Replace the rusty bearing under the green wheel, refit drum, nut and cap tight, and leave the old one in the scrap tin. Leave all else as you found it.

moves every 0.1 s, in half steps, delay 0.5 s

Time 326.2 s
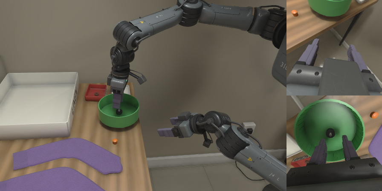C534 R484640441490600499493498400040e549554483 L532650420435557551562500579075e632642337

R496496466526412512492
R496498466529412512500e503472467
R496500466530412511500e504472465
R499502466529412508500e503482464
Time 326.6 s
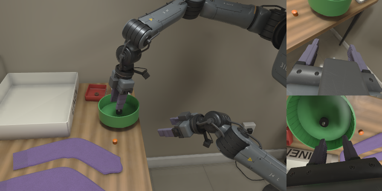C534 R483636433477597497564513424040e550547484 L532649420435557551562500579075e632643337

R499506466532412507500e500498467
R497508468534414506500e499506469
R497510468535414504500e500506464
R499514466536414503500e499512459
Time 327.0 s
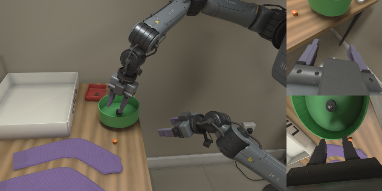C534 R482635427470595498593529476040e550543479 L532649420435557551562500579075e632642337

R500520467536414500500e499518459
R500530467536416495500e499532456
R499540472535422494500e498542453
R500546480524448496500
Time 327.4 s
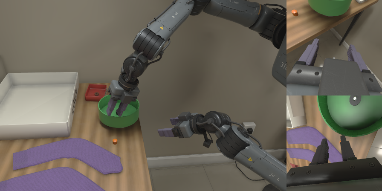C534 R482636419465594500584531545032e550542471 L532649420435557551562500579075e632642337

R502542491510478497500
R500524500503494500500
R499508502
hold
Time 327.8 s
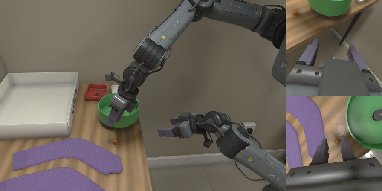C534 R482641412465594502537512592032e550546462 L532650420435557551562500579075e632642337

hold
hold
hold
R503520500
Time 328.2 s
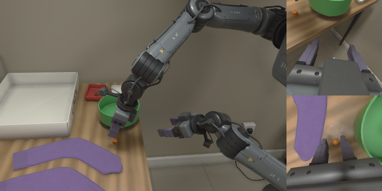C534 R482649409466594504513500599032e551552456 L532650420435557551562500579075e632642337

R503538500
R504544498500498500500
R503538500e498532499
R502532501e499534502 Le502502501
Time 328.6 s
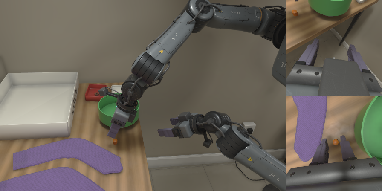C534 R482649409466594504513500599032e551552456 L532650420435557551562500579075e632642337

R499522502e498526503
R500512500e499514502
hold
R500500500
